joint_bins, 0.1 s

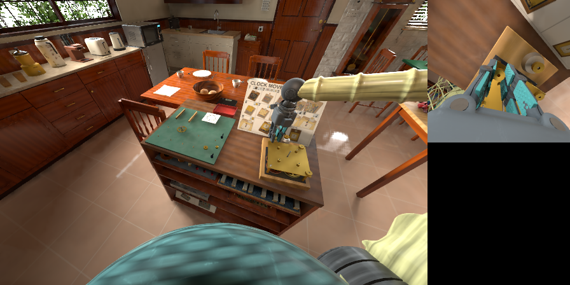R joints 144 60 31 121 -73 -72 -131, 601 -365 130, -1 0 -100, -7 -100 0, 20. Torso joints 604. Base. Camera 131 -11 605, 70 -8 -71, -11 -99 0

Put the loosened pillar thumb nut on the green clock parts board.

128 122 129 126 133 131 146 27 128 128 128 128
